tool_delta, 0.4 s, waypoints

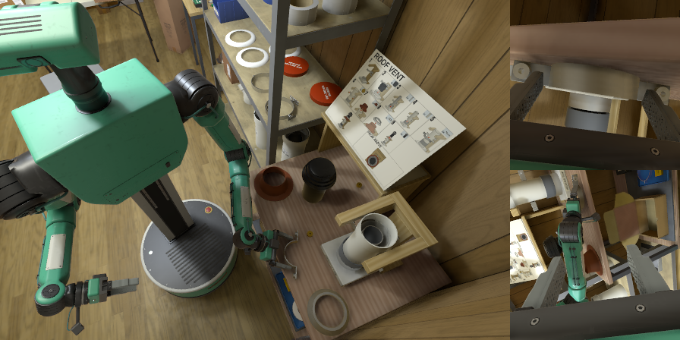R -401 891 154, 87 44 24, -43 90 -8, 68. L 124 1067 307, 85 51 -11, 13 0 99, 110. Base. Camera 1813, -1 83 55, 100 1 0

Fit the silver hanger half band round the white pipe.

R500500500500500500500 L500501517500500500500 B500500500
